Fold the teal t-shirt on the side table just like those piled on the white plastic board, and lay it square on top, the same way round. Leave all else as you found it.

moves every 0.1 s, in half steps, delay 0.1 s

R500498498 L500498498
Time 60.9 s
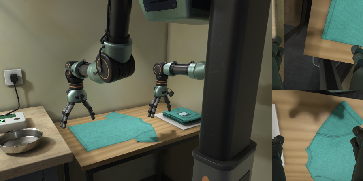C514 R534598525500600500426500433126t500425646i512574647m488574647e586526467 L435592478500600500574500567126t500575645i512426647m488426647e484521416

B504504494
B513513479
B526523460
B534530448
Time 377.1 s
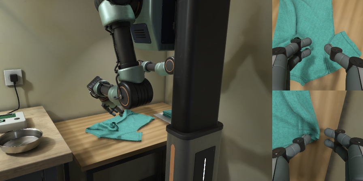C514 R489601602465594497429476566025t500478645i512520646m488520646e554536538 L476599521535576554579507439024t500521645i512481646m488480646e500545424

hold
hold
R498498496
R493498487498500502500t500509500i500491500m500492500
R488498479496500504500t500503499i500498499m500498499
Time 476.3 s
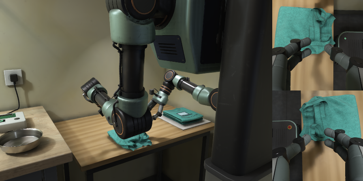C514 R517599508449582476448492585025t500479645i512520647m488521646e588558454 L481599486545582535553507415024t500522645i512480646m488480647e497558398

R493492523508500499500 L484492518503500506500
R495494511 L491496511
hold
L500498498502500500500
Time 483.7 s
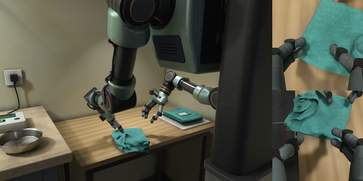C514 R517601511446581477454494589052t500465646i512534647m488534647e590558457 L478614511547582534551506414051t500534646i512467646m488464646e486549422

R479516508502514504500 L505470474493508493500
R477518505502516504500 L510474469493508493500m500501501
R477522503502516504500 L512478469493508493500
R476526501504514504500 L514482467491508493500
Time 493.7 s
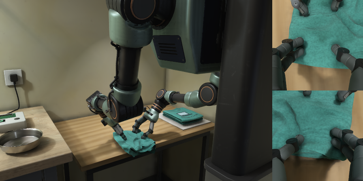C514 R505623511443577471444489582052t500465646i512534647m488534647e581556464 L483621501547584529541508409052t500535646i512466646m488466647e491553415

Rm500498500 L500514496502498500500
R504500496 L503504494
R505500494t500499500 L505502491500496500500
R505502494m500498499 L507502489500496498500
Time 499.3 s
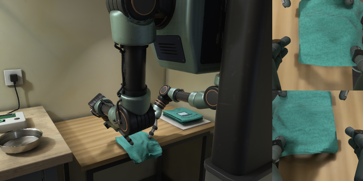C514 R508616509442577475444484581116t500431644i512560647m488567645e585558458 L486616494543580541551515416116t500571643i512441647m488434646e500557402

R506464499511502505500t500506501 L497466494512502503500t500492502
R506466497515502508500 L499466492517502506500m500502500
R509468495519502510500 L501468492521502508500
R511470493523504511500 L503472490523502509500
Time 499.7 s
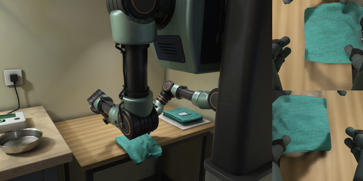C514 R509609509438576483447474580105t500439645i512560647m488561646e588559453 L485609493541578548550525417104t500561645i512441646m488440647e502558397

R511472491523504511500 L503474490525502509500
R511476491523502511500 L505476489525502509500
R511480491523502511500 L507478489525502509500
R511482489523504511500 L509482491523502509500
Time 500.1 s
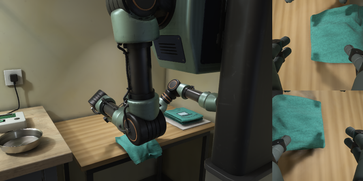C514 R512603508431572499451455575104t500439645i512560647m488561646e594559441 L486603491536570562546545423104t500561645i512441646m488440647e507559387

R512484487523504511500 L509484491523502509500
R512486487521502510500 L511486491523502507500
R511488489521502510500 L511488491523502507500
R511490489521504510500 L511490491521502508500
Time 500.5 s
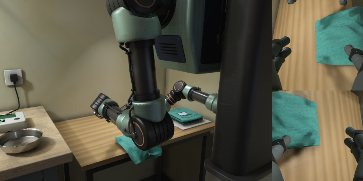C514 R514600506426566511457440568104t500439645i512560647m488561646e598558431 L488600490533561572542559431104t500561645i512441646m488440647e511558381

R511490489519504510500 L509492491521502508500
R509492489517502508500 L511492491519502506500
R509494491515502508500 L511494491517502506500
R509494491513502506500 L509492493515502506500
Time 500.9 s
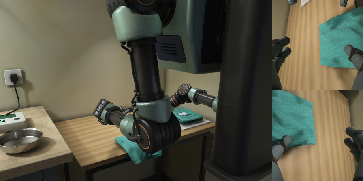C514 R516599505422559520462430561104t500439645i512560647m488561646e601556424 L490599488531552579537570439104t500561645i512441646m488440647e514557376

R509494491511502505500 L507494495514502504500
hold
L502500498502500500500
R500498500502500500500 L500500498
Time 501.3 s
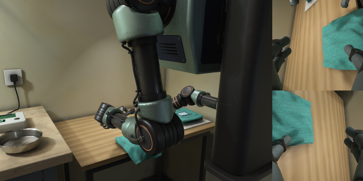C514 R517598504421556524464426557104t500439645i512560647m488561646e602556421 L490598488531548582535574443104t500561645i512441646m488440647e515557374

hold
hold
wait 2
B499500500
B491501500
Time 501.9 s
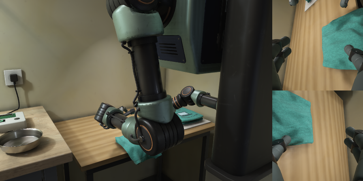C514 R517598504421556524464426557104t500439645i512560647m488561646e602555421 L490598488531548582535574443104t500561645i512441646m488440647e515557374

B477502500
B461503499
R505494489 B448504499
B442504499
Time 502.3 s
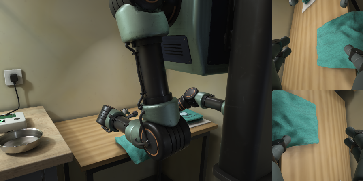C514 R523598492421557524464426557104t500439645i512560647m488561646e609555408 L497599476531548582535574443104t500561645i512441646m488440647e522557361

B444504500
B451504500
B465503500
B482501499
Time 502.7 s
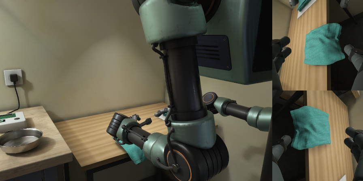C514 R533597473421556525465425556104t500439645i512560647m488561646e617555393 L506597457531548582535575443104t500561645i512441646m488440647e529557346

R495504509498500500500
hold
hold
hold
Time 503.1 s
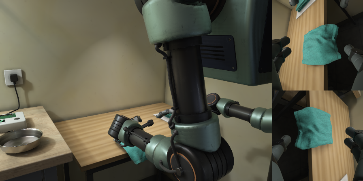C514 R533598473421556525465426557104t500439645i512560647m488561646e619556390 L507598457531548582535574443104t500561645i512441646m488440647e531557342

hold
hold
hold
hold
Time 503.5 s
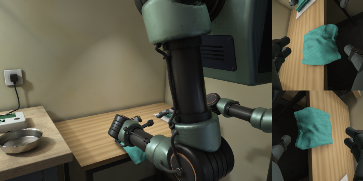C514 R534598472421556525465426557104t500439645i512560647m488561646e619555390 L507598456531548582535574443104t500561645i512441646m488440647e531557342

hold
hold
R502506496504500502500t500494500i500506500m500505500 L502506496504500502500t500506500i500494500m500495500
R505514493508502503500t500492500i500508500m500507500 L505514493507500505500t500508500i500491500m500492500
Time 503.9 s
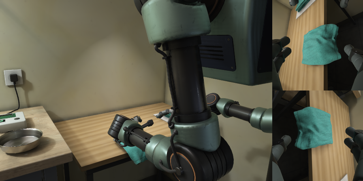C514 R534598473421556525465426557105t500439645i512560647m488561646e619556390 L507598456531548582535574443104t500561645i512440646m488440647e531557342

R507522491509502505500 L505522491509500505500i500493500
R507524493511502505500m500503500 L503522490509498507500
R509528493513502506500 L503528490511498507500
R509530493513504506500 L505530491513498508500
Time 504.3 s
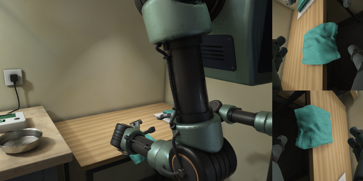C514 R535604471419550530469420551120t500431645i512568647m488568646e621555387 L508604455528543586532580449120t500569645i512432646m488432647e532557340

R509534491513504508500 L505534491515500508500
R507534491515502508500 L505534491515500510500
R507536493517502508500 L505536493515500510500
R507536495517504508500 L507536493515498510500
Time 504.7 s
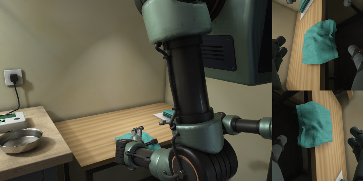C514 R536610470417544536474414544120t500431645i512568647m488568646e622554386 L509610453526537589527586457120t500569645i512432646m488432647e531557339

R505538494517504508500 L504536496515498510500
R502538496517504508500 L504538496515498510500
R502540496517504508500 L504540500517500512500
R500538498517504508500 L504538500517500512500
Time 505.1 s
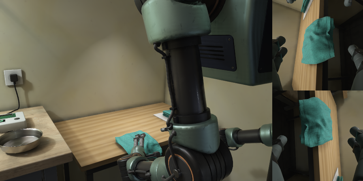C514 R537618469416534543480408534120t500431645i512568647m488568646e622555388 L510618453523529593522592467120t500569645i512432646m488432647e530557340

R498536502517502508500 L502536504515500510500
R498536502515502508500 L502536504515498510500
R498534502515504508500 L502534504513498510500
R496532502515504506500 L504532504513500510500
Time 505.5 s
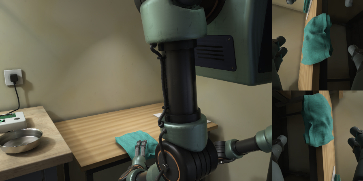C514 R537625470416524548486404524120t500431645i512568647m488568646e619557393 L510626454520520596515596477120t500569645i512432646m488432647e525559346

R496528502513502506500 L503528506513500510500
R496526504511502505500 L501526506511500507500
R498524504511502505500 L502524504509500507500
R498520502510502503500 L500520502507500505500
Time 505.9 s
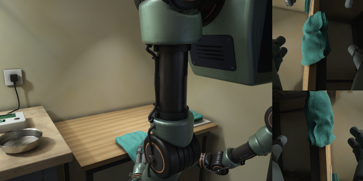C514 R536632471416515552492401514120t500431645i512568647m488568646e613559404 L510632455519512597509599486120t500569645i512432646m488432647e518559358

R500510500506502503500
L500502500502500502500
hold
hold
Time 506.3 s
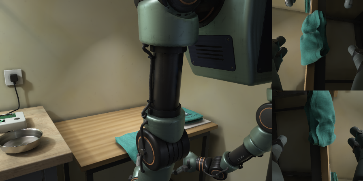C514 R535633471416512553493401512120t500431645i512568647m488568646e611559407 L510633455519510598507599488120t500569645i512432646m488432647e516559362

B501500500
B509498500
B523496500
B534494500
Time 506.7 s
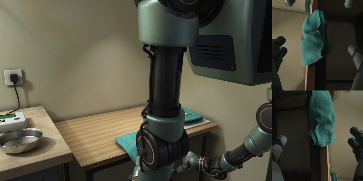C514 R535633472416512553493401511120t500431645i512568647m488568646e611559408 L510633457519510598507599489120t500569645i512432646m488432647e515559362

B533495500
R497504508 B521497500
hold
hold
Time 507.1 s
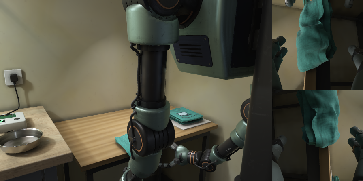C514 R530634485416513553493401513120t500431645i512568647m488568646e606559419 L504634470519511598507599487120t500569645i512432646m488432647e511559374

hold
hold
hold
hold
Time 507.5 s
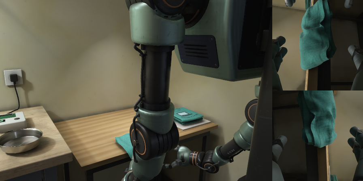C514 R531633482416512553493401512120t500431645i512568647m488568646e607559418 L506633466519510598507599489120t500569645i512432646m488432647e511559373

hold
hold
hold
hold
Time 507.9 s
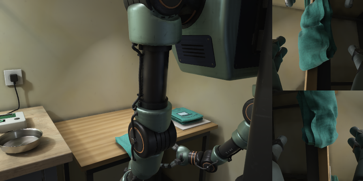C514 R530633483416512553493401512120t500431645i512568647m488568646e606559419 L505633467519510598507599488120t500569645i512432646m488432647e511559373

R495498506 L497498508
R490498513498500500500 L492498515498500500500
R486498519496498498500 L492498519496500498500
R486498521496498498500 L492498521496500498500
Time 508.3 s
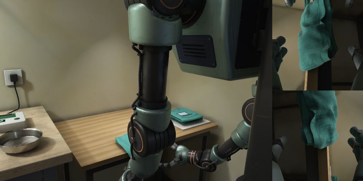C514 R529633485416513552492401513120t500431645i512568647m488568646e606559420 L504633470519511598508599487120t500569645i512432646m488432647e510559375

R484496520496498498500 L489498523496500498500
R484498520496498498500 L487498527496500498500
R481496522496498498500 L489500525494500497500
R483498524496498498500 L489498527496500498500
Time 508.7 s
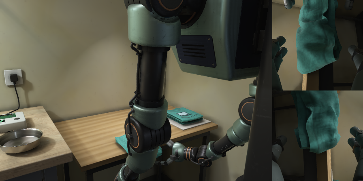C514 R525633489415516551490402516120t500431645i512568647m488568646e604559423 L501633475519514597510598484120t500569645i512432646m488432647e507558380

R483496522496498498500 L489498525496500498500
R486496521496498498500 L489496523496500498500
R486498517496498498500 L492498519496500498500
R488498513 L492498515
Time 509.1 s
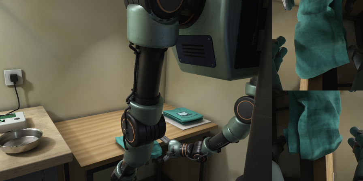C514 R522633494415519549488402518120t500431645i512568647m488568646e602559427 L499633480519516597511598482120t500569645i512432646m488432647e505557384

R495498507498500500500 L495498509
hold
hold
hold
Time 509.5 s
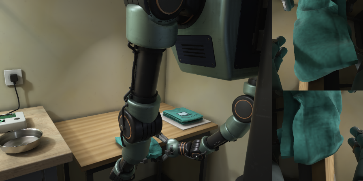C514 R521633495415520549488403519120t500431645i512568647m488568646e601559428 L498634481519516597512598481120t500569645i512432646m488432647e503556387

R500498498
hold
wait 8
R502496498t500505500i500497500m500496500 L502494498t500496500i500504500m500503500
R502494498t500514500i500488500m500488500 L502490498t500487500i500512500m500512500
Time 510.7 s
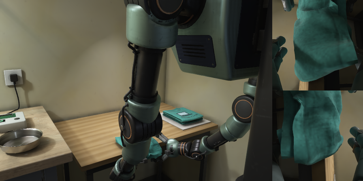C514 R521633495415520549488403519120t500431645i512568647m488568646e601559427 L498633481519516597512598481120t500569645i512432646m488432647e504556386

R502492496m500488500 L502488496i500512500m500512500
R502488496t500509500i500489500m500488500 L502488496t500491500i500512500m500511500
R500486496t500505500i500489500m500488500 L502486496t500495500i500512500m500512500
R500484498t500504500i500488500m500488500 L502486496t500496500i500512500m500512500
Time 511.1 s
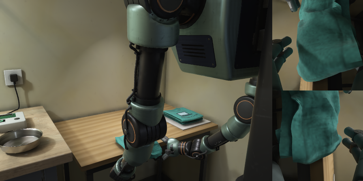C514 R521631495415520549488403519093t500445645i512555647m488554647e602559425 L499631481519516597511598481093t500556645i512446647m488445647e507558381

R502486496t500505500i500489500m500488500 L502486496t500495500i500512500m500512500
R502486496t500506500i500488500m500488500 L502486496t500493500i500512500m500512500
R503486494t500508500i500488500m500488500 L503486494t500491500i500512500m500512500
R503486494502500502500t500509500i500488500m500488500 L503486494t500491500i500512500m500512500
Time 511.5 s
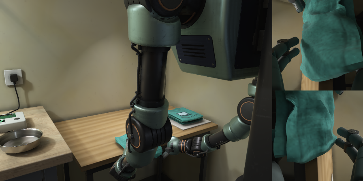C514 R521629494415520549488403519072t500451645i512541647m488539647e604559422 L499629481519516597512598481072t500550646i512461647m488460647e510558377

R505486493t500509500i500489500m500495500 L505486493502500502500t500491500i500505500m500510500
R505486493504500502500t500509500i500495500m500495500 L505488491t500491500i500505500m500505500
R507490489t500508500i500496500m500496500 L505488491504500500500t500493500i500504500m500504500
R505490489504500502500t500512499i500492498m500491498 L507488489504500500500t500492499i500506499m500505499
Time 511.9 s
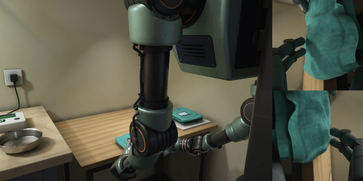C514 R522627493415519549489402518056t500458645i512530647m488531647e605559420 L500627479519516597511598482056t500542646i512469647m488470647e512559374

R505488489t500519497i500486497m500486497 L507488489504500502500t500481497i500514497m500513497
R505490491504500502500t500515497 L507490491t500485498i500510498m500510498
R507492489t500514497i500490498m500490498 L507494489504500502500t500486497i500510498m500510498
R507492489504500502500t500512497i500491498m500491498 L505494489t500491498i500508499m500508499
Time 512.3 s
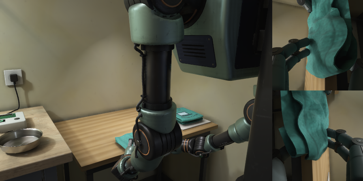C514 R523626491415517549490402516031t500471644i512519645m488519644e606559417 L501625477519514597510598483033t500530644i512480645m488480645e514559371

R507496489t500507499i500493499m500493499 L506496487t500499501i500503501m500503501
R507496489t500500501i500498501m500498501 L505496489502500500500t500503502i500500502m500500502
R507496489502500500500t500497502m500501502 L507496491504500502500t500503502i500499502m500499502
R505496491504500502500i500501502m500501502 L507496491t500501501i500501501m500501501
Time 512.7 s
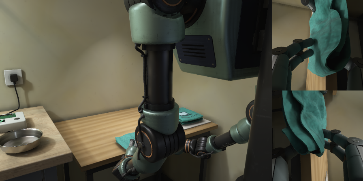C514 R525624489414515550491401515014t500480643i512512644m488512644e608559415 L502624475519513597509599485024t500525644i512484646m488484646e515559369

R505496493t500497502i500501502m500501502 L505496491502500500500
R505498493 L505498491502500500500
R505498491502500500500 L505498493504500502500m500501500
R505498493m500499500 L505498493
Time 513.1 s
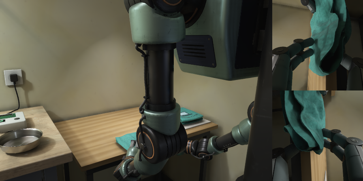C514 R526624488414513550492401513019t500477645i512513646m488513646e608559414 L503624474519511598508599487023t500526645i512485646m488485646e516559368

R505500493502500502500 L503498494
L503500494
hold
hold
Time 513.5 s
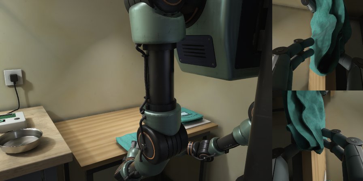C514 R526624486414512550493401512020t500476645i512513646m488513646e608559414 L504624473519511598507599488023t500526645i512486646m488486646e516559368

hold
Rm500501500
Rt500499500
L500498500
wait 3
R500500498t500507499i500495499m500495499 Lt500494499i500504499m500504499
R500502498t500517494i500488495m500488495 L500500498t500485495i500511496m500511496
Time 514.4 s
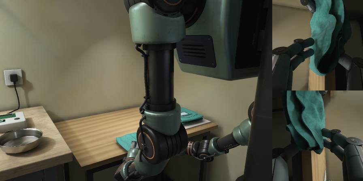C514 R526624486414512550493401512021t500475645i512513646m488513646e608559414 L504624473519510598507599488023t500526645i512486646m488486646e516559368

R500502498t500526489i500481491m500481491 L500502500t500476490i500518492m500518492
R502502498t500524488i500481491m500481491 L500504500t500475489i500520491m500520491
R502504498
Rm500484493 L502504496i500516493m500516493
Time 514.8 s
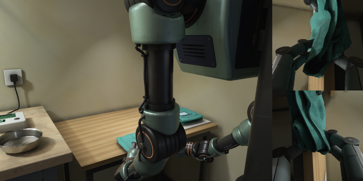C514 R526625486414512550493401512003t500486642i512506644m488506643e608559415 L504625473519510598507599488003t500514642i512494643m488494644e515559369

R500502498i500484492 Lt500480490i500517492m500517492
R500502498t500521489i500483492m500484492 L500502498
Lt500479490i500517492
Rm500483492 Lm500518492
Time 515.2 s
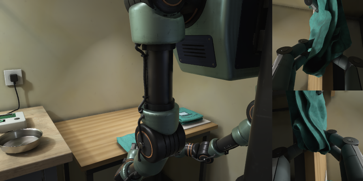C514 R526626486414512550493401512003t500485642i512505644m488505644e608559415 L504626473519510598507599488003t500514642i512495644m488494644e515559369

Rt500522489 Lm500518491
Lt500478489i500518491
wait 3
R495492506494496495500 L498492504494500495500m500518491
R490484513487494490500 L495486509487500490500
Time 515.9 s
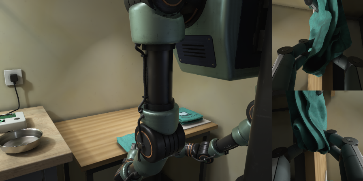C514 R526626487414514549492401513003t500485643i512505644m488505644e608559415 L503626473519512598508599487003t500515643i512495644m488495645e515559369

R490480519483494490500 L492480513483502488500
R492480517481494490500 L492480513483502488500
R490478517481494488500 L490478513483500488500
R490478517481494488500 L492480513481500488500i500518491
